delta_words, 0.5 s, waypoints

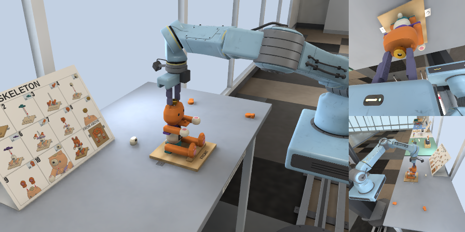R 6 405 964, 0 100 0, 55 0 83, 33. Camera 599, 0 44 90, 100 0 0

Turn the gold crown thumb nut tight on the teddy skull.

R left 15 up 1 away 1 ccw 61
